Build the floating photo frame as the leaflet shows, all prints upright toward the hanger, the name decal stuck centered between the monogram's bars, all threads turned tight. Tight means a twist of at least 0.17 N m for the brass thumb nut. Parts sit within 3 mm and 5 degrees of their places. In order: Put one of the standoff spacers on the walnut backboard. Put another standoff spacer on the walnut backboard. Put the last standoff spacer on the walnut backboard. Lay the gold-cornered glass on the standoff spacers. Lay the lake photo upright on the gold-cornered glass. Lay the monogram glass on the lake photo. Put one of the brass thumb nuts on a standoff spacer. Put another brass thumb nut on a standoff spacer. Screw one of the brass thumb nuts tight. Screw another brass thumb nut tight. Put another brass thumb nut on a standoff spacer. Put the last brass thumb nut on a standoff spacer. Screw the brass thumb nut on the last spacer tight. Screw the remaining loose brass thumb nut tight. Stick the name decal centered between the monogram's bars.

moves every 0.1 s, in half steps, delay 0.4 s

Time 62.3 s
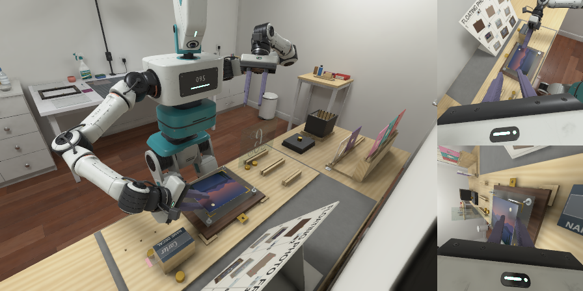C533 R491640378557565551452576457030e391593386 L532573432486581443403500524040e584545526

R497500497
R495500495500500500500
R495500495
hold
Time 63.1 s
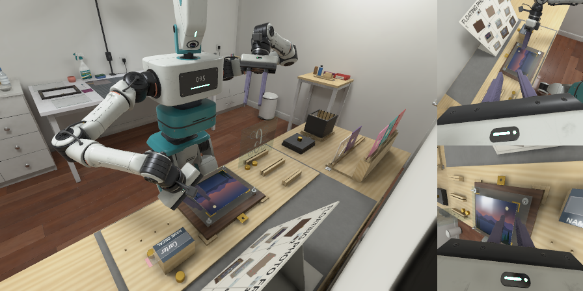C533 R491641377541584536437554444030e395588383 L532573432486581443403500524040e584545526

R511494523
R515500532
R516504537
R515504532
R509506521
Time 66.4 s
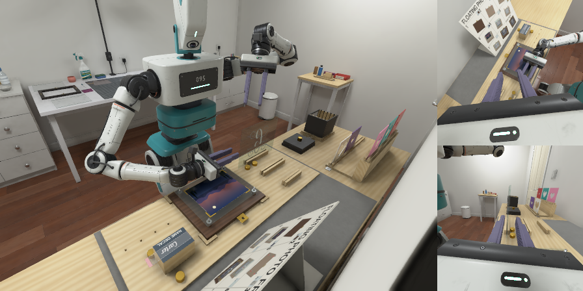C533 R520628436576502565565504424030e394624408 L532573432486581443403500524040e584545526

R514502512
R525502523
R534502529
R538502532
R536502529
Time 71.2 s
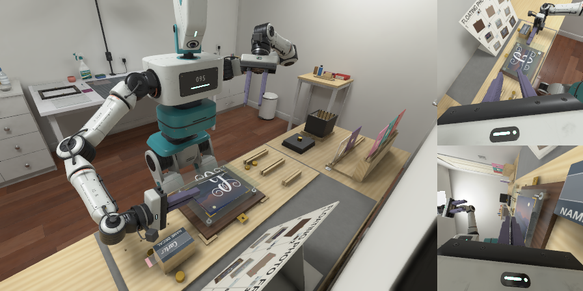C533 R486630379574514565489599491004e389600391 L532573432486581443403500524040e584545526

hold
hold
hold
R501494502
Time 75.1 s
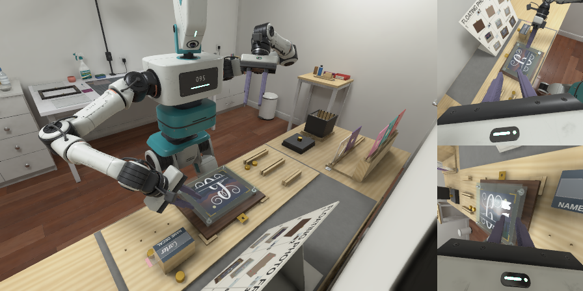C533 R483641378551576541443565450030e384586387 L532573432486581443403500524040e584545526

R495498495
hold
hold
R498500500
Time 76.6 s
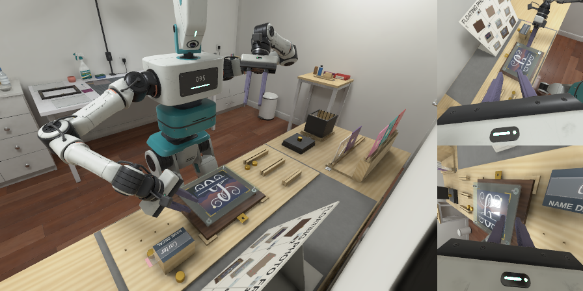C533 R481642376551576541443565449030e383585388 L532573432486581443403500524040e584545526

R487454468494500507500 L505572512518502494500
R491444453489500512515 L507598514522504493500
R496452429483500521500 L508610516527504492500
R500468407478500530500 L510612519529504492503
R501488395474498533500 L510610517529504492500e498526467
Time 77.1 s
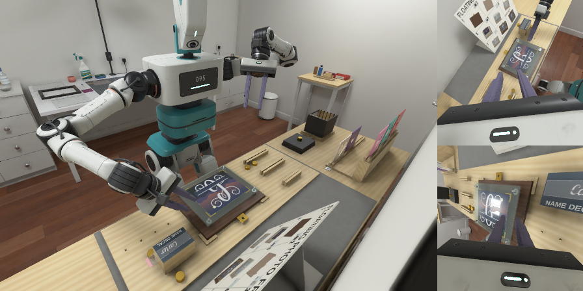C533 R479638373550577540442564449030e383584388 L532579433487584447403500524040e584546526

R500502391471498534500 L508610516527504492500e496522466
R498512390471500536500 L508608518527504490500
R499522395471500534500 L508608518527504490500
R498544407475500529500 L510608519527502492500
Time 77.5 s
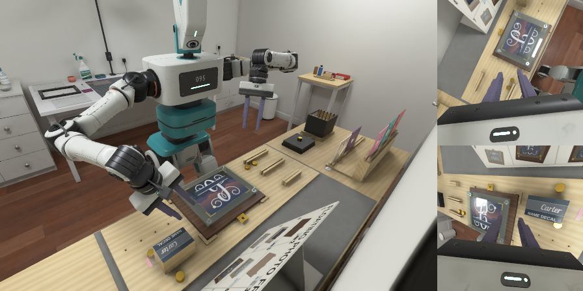C533 R478629356536589529433546441045e393583382 L534603437491594466404500527040e585552520

R498560423480500524500 L508600516524502493500
R499556446483500519500 L505576512520502494500
R500540465487498511500 L504550509514502495500
R500522484 L503524505
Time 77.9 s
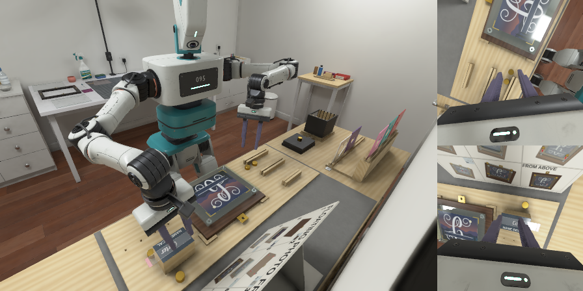C533 R478632333512599510426516435045e413579376 L536628441496599487405501530043e584558511

R499508496498500501500
hold
hold
R500514500 L500514502
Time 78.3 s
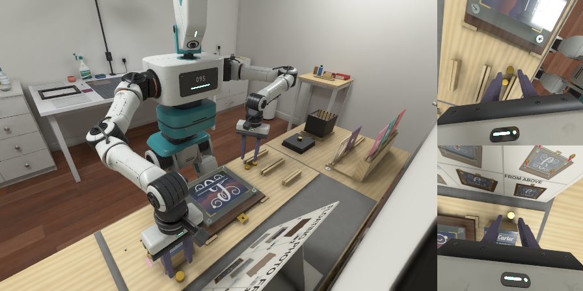C533 R478642323500600501425501433045e425580376 L537643443500600500405500532043e581565504

R500530500 L498528501
R500540500 L498538501
R500542500 L498540500
R500538500 L500538500
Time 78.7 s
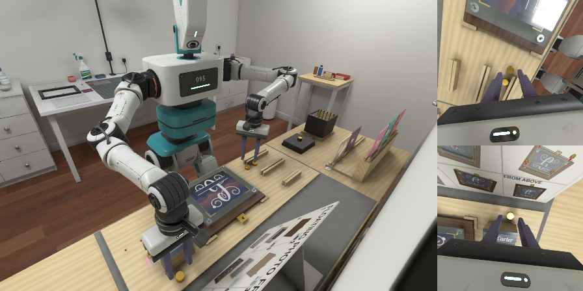C533 R478643323500600500425500434045e425580376 L537643443500600500405500531043e581566504

R500532500 L500532502
R500518500 L500518500
hold
L500500500
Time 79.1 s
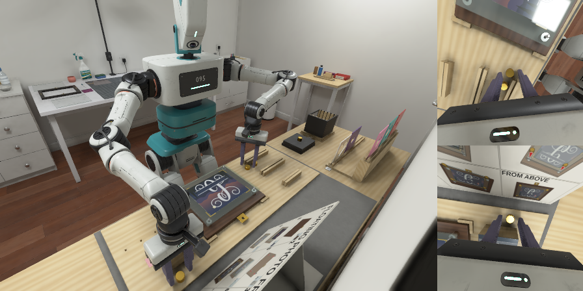C533 R477652323500600500425500434045e425583377 L537651444500600500405500531043e581570503

R498500500498500500460 L500500500500500500460
R500500500500500500460 L500500500500500500460
R500500500500500500460 L500500500500500500460
R502500500500500500460 L500500500500500500465
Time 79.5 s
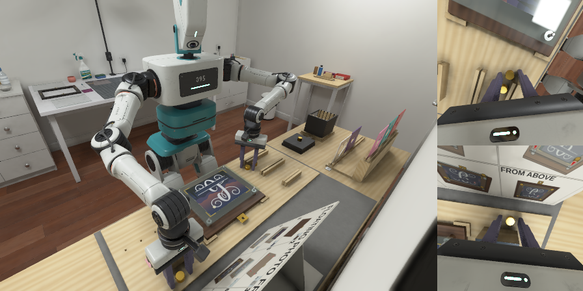C533 R477655323500600500425500434045e426585377 L537655444500600500405500531043e581572503

R500500500500500500476
hold
hold
hold
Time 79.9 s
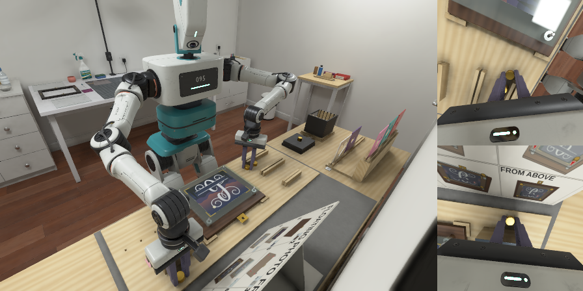C533 R477655323500600500425500434024e425585377 L537655444500600500405500532024e581572503

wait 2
R500478500 L500482500
R501452502 L498460500
R505428512 L485446494
R510414525500496500500e495484495 L466442486500496500500e488466472
R520414544502474500500e487470495 L441450473502476500500e476470445
R528428564501448502500 L419462462500452500500e461480431
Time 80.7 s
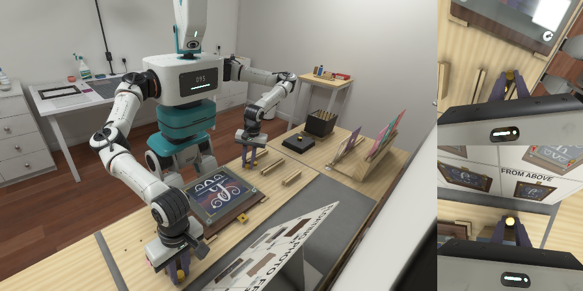C533 R477652323500600500425500434024e425584377 L537652444500600500405500531023e581571503

R536456583501424502500 L409468458500428500500e450484424
R547482596502406500500 L413468461500412500500
R547502602502398500500 L433476470500406500500
R547510602504398501500 L456484479498404500500
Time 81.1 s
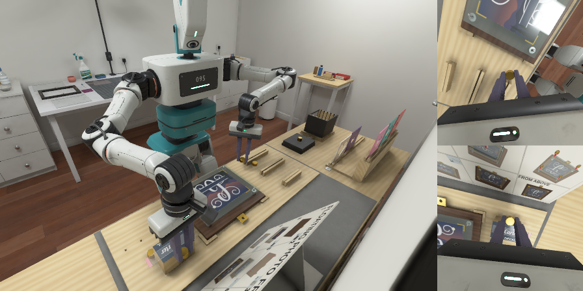C533 R481634330500600499435499424024e422579376 L527641439500600500402500519023e578565497

R539524586504398501500 L478494491498402501500
R530530563502396500500 L493498496498404501500
R516522535502398499500 L497504497500404500500
R505508512502398499500 L492508498500404500500
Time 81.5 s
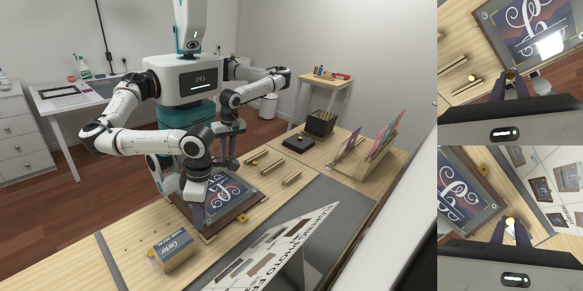C533 R490630351500600499500499400024e421578376 L511635432501600501411501455023e567562482

R500500500500398500500 L490510498500404500500
R500498500500398500500 L491508496500406500500
R500500500500398500500 L491508496500420500500
R500502498500398500500 L491508496500438500500
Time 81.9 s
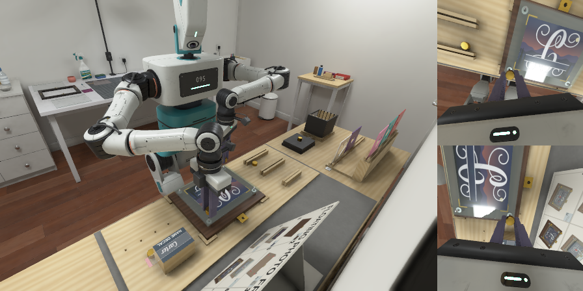C533 R496635362500600500570500429024e423580376 L508635431500600500464500407023e565561480

R505504497500398500500 L494506499500466500500
R509506496500398500500
R509508496498398500500 L500500500500498500500
R509508496498400500500
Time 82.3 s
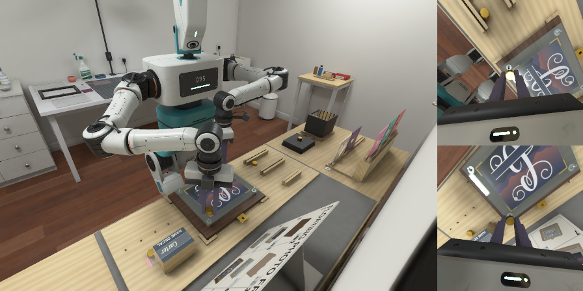C533 R496635362500600500600500499024e422579376 L506637430500600500528500404023e563561478

R509508496500414500500
R509508496500436500500
R507506498498464500500
hold
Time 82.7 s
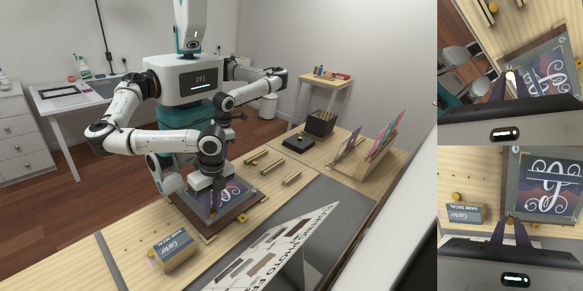C533 R497637361500600500572500569024e424578376 L506637430500600500538500407023e563562477

R500498500500498500500
hold
hold
R490506506 L509508504
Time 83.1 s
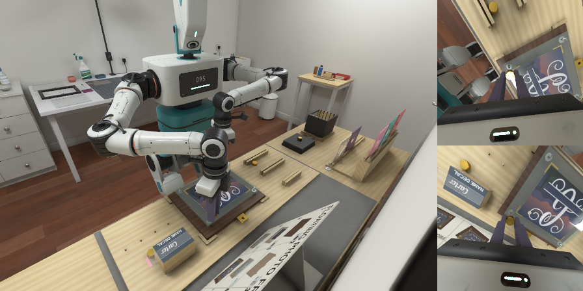C533 R499638361500600500539500592024e426578376 L506637429500600500537500407023e563562477

R481514510 L519514509
R482518508 L517516508
R488516505 L509516504
R495514503 L504516501
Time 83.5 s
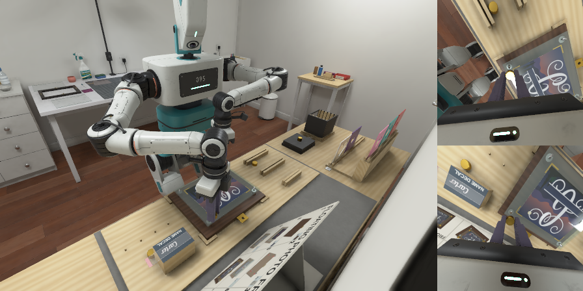C533 R499638361500600500539500592024e426578376 L506637430500600500537500407023e563562477

R498512500 L502512500
R500508500 L500506500
L500502500
hold
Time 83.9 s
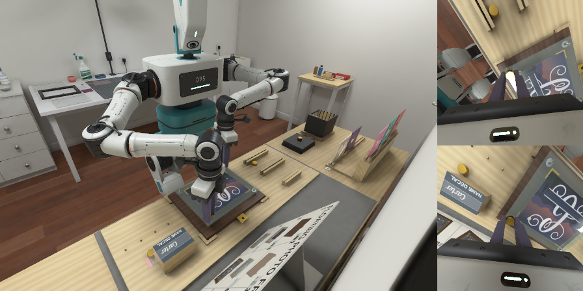C533 R495642362500600500539500592024e422579376 L509641431500600500537500407023e565563479

hold
R500502502500548500500 L500500500500548500500
R500502502500598500500 L500500500500598500500
R500502502502614500500 L500500500500616500500
R501502502502616500500 L500500500500616500500
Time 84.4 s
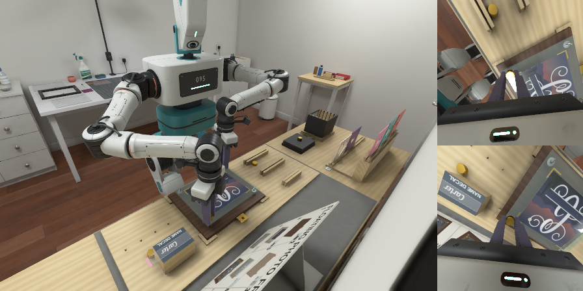C533 R495643362500600500539500592024e422580376 L509642431500600500537500407023e565564479

R501502502500616500500 L500500498500616500500
R501502502500616500500 L500500498500616500500
R501502502502616500500 L500500498500616500500
R501502502502616499500 L500500498500618500500e497494497
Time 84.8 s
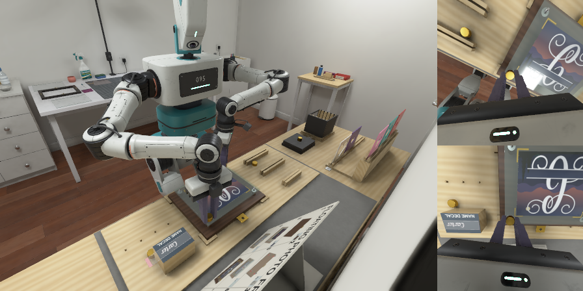C533 R495643362500600500589500546024e422581376 L509642431500600500469500405023e565565479

R503502503500616498500 L500500498500618500500
R503502503500616500500 L499500498500616500500
R504502501500616500500 L499500498500616500500
R504500501500616498500 L499500498500616500500
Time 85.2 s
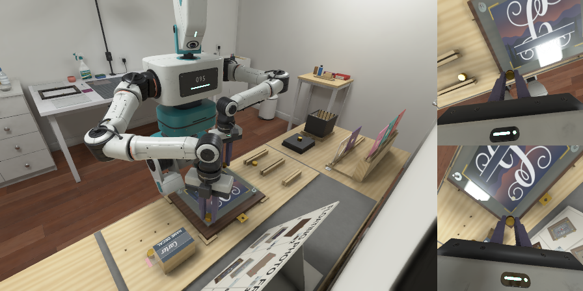C533 R495643362500600500592500461024e422582377 L509642431500600500407500463023e565565480

R504500501500618498500 L499500498500618500500
R504500501500616498500 L499500498500618500500
R504500501500616498500 L499500498500616500500
R504500499500616500500 L498500500500616500500
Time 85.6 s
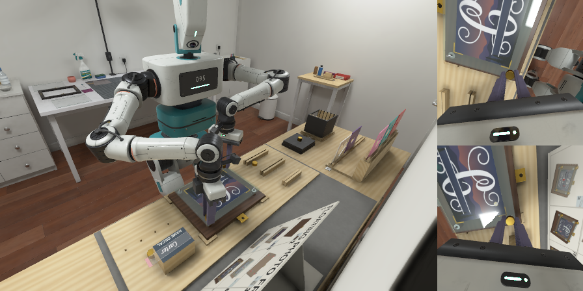C533 R495643362499600500528500404024e423584377 L509642431500600500413500549023e565564480

R504500499500616500500 L496500499500618500500
R502500499499616498500 L496500499500618500500
R502500499498616500500 L496500499500616500500
R502500499500618500500 L498500500502616500500
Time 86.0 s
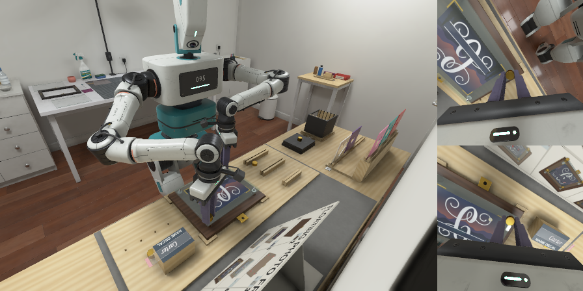C533 R495643362500600500444500417024e423586378 L509643431500600500483500599023e565565480

R502500499500618500500 L498500501502618500500
R502500499500616500500 L498500501500618500500
R500500498500616500500 L498500501500616500500
R500500498500616500500e500500500 L498500501502616500500
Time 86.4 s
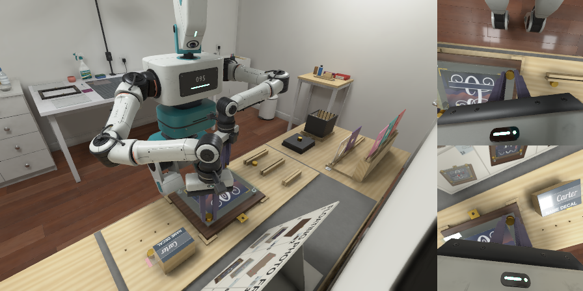C533 R495643362500600500400500491024e423589378 L509643431500600500565500576023e565565480

R500500498500616500500 L500498502502616499500
R500500500500608500500 L500498502500608500500
R500500500500568500500 L500498502500568500500
L500498502500524498500
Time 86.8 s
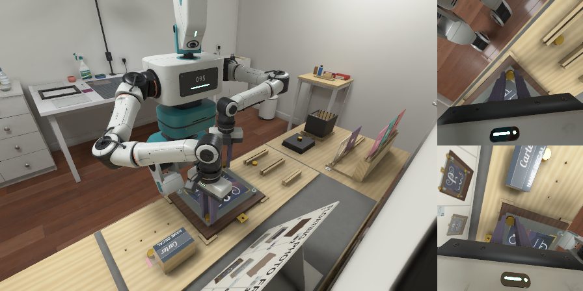C533 R495643362500600500430500572024e424591379 L509643431500600500600500497023e566565480

hold
R500500500500500500500 L500498500500500500500
hold
hold
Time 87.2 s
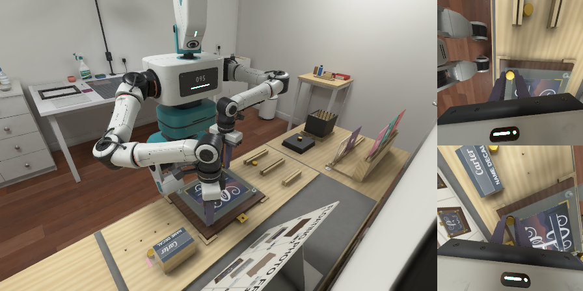C533 R495643362500600500485500599024e424592379 L509643431500600500579500439023e565565480

R500500500500496500510 L500500500500496500510
R500500500500486500500 L500500500500484500500
R500500500500446500500 L500500500500446500500
R500500500500406500500 L500500502500406500500e500494500
R500500500500390500500 L500500502500388500500
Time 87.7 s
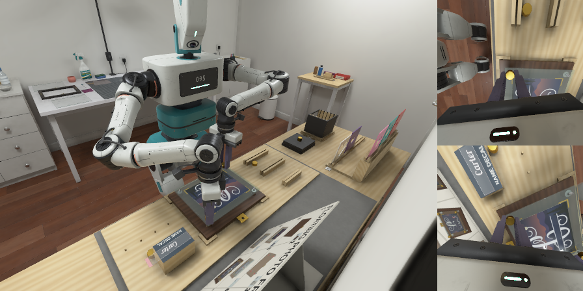C533 R495643362500600500485500599024e424592380 L509643431500600500579500438023e565565480

R500500500500386500500 L500500500500384500500
R500500500500384500500 L500500500500384500500
R500500500500386500500 L500500500500384500500
R500500500500386498500 L500500500500384500500
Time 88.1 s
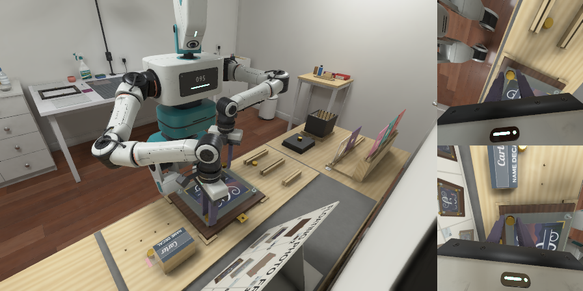C533 R495643362500600500440500580034e424591379 L509643431500600500599500484033e565565479

R500500500500386498500 L500500500500384500500
R500500500498386500500 L500500500500384500500
R502500500498384500500 L500500500498384500500
R502500500500384500500 L500500500498384500500e500492500
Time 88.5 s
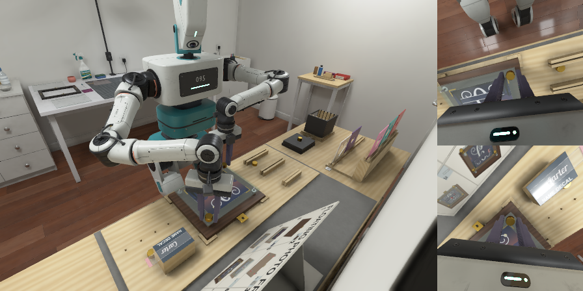C533 R495643362500600500400500506034e423588378 L509643431500600500575500566033e565565479

R500500500500386500500 L500500500500384500500
R500498500500386500500 L500500498500384502500
R500500500500386500500 L500500500500384502500
R500500500500386500500 L500500500500384500500
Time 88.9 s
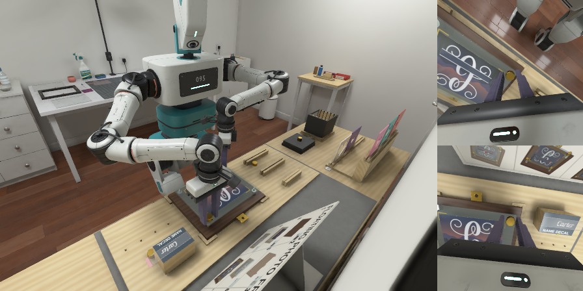C533 R496643362500600500432500427034e423586377 L509643431501600500497500600033e565565479

R498500500500386500500 L500500500500384500500
R500500500500386500500 L500500500500384500500
R500500500500386500500 L500500500500384500500
R500500500500386500500 L500500500500384500500
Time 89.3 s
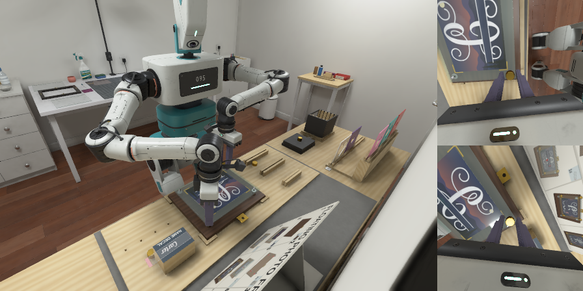C533 R496643362500600500512500401034e422583377 L509643431500600500421500561033e565565480

R500500500500384500500 L500500500500384498500e500492500
R500500500500384500500 L500502500500384498500
R500500500500386500500 L500500500500386500500
R500500500500386500500 L500500500500386500500
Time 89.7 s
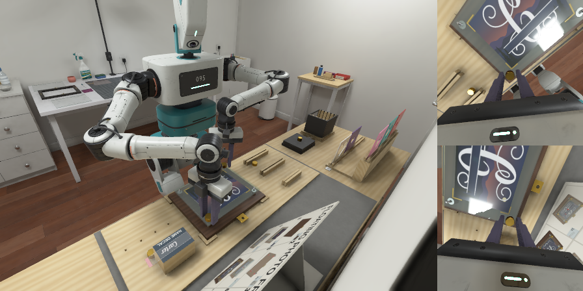C533 R496643362500600500583500445034e422582377 L509643431500600500403500477033e565565480

R500500500500386500500 L500500500500384500500
R500500500500386500500 L500500500500384500500
R500500500500394502466 L500500500500392500466
R500500500500438502500 L500500500500436500500
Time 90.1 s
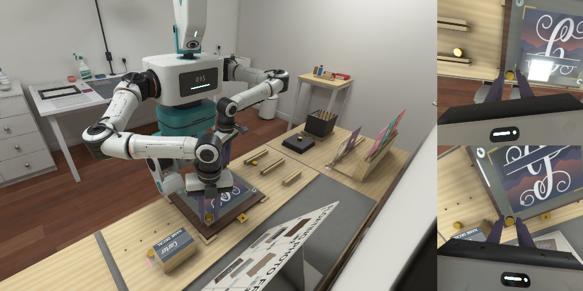C533 R495643362501600500596500529034e421580376 L509643431500600500455500411033e565564479

R500500500500492500500 L500500500500492500500
R500500500500550500500 L500500500500550500500
R500500500500594500500 L500500500500594500500
R500500500500612500500 L500500500500614500500
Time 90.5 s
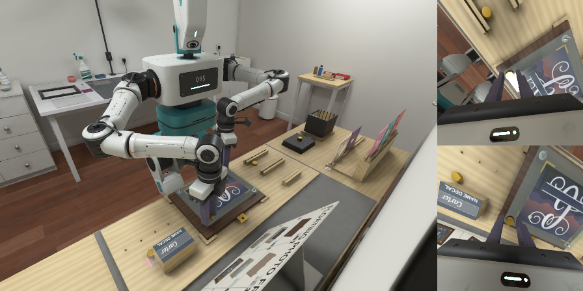C533 R496643362500600500547500588034e422579376 L509643431500600500533500406033e565565480

R500500502500616500500 L500500500500616500500
R501500502500616500500 L500500500500616500500
R501500502500616500500 L500500500500616500500
R501500502500616500500 L500500500500616500500
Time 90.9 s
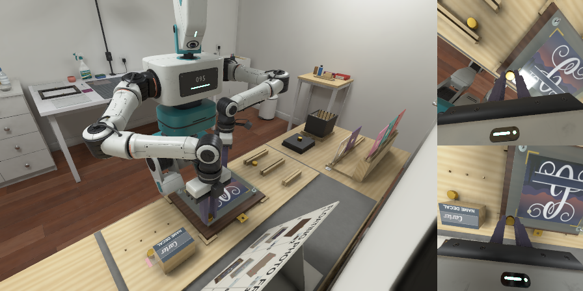C533 R495643362500600500581500559023e422580376 L509643431500600500488500401024e565565480

R501500502500616500500 L498500500500616500500
R501500502500614500500 L498502500500616500500e497492497
R502500500500614498500 L498502500500616500500
R504500501500616498500 L498502500500616500500
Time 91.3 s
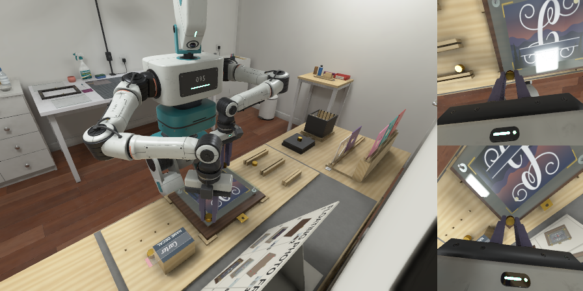C533 R495643362500600500597500475023e422581376 L509643431500600500416500446024e565565480

R504500501500616500500 L498502500500616500500
R504500501500616498500 L498502500500616500500
R504500501500616498500 L498502500500616500500
R504500501500616498500 L498502500500616500500
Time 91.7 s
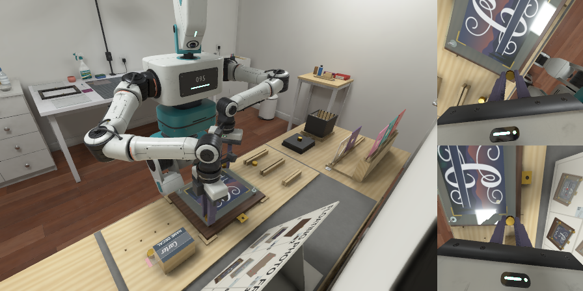C533 R495643362500600500543500410023e422583377 L509643431500600500405500531024e565564480

R504500499500616498500 L498502500500616500500
R502500499500616498500 L498502500500616500500
R502500499500616500500 L498502500500616500500
R502500499500616500500 L498502500500616500500
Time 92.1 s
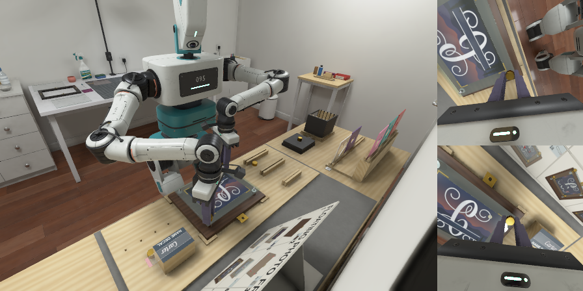C533 R495643362500600500457500410023e422585377 L509643431500600500463500593024e565565480

R502500499500616500500 L498502500500616500500
R502500499500616500500 L498502500500616500500
R502500499500616500500 L498502500502616500500
R500500498500616500500 L498502500500616500500
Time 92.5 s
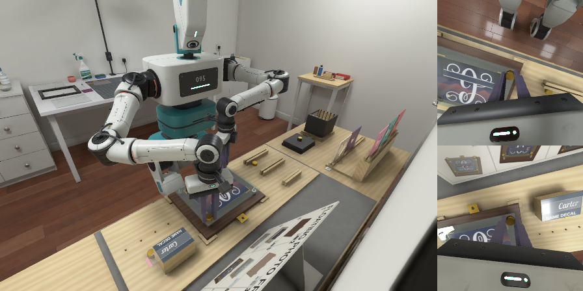C533 R495643362500600500403500476023e423587378 L509643431500600500548500588023e565565480

R500500498500616500500 L500502500500616500500
R500500498500616500500 L500502500500616500500
R500500500500608500500 L500502500500608500500
R500500500500566500500 L500502500500566500500
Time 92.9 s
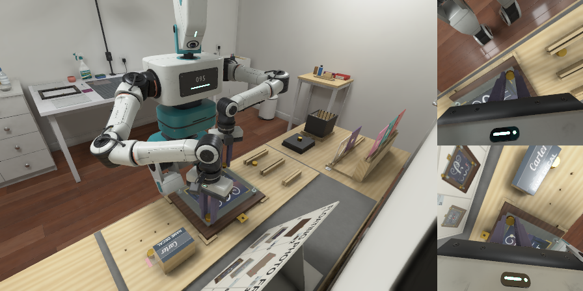C533 R495643362500600500420500559023e423590379 L509643431500600500598500519024e565565480

R500500500500522500500 L500502500500524500500
R500500500500504500500
hold
R500500500500500500511 L500502500500498500510
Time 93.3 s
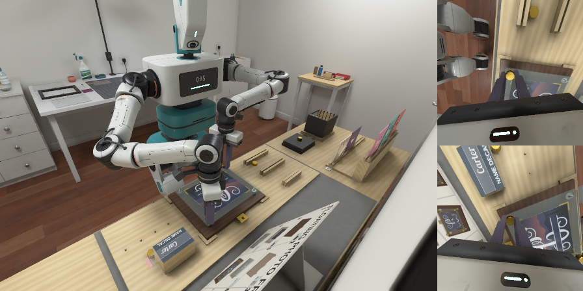C533 R495643362500600500487500599023e424593380 L509643431500600500581500442023e565565480

R500500500500496500500 L500502500500494500500
R500500500500484500500 L500502500500484500500
R500500500500446500500 L500502500500446500500
R500500500500406500500 L500500500500406500500e497490497
R500500500500388500500 L500498500500388500500
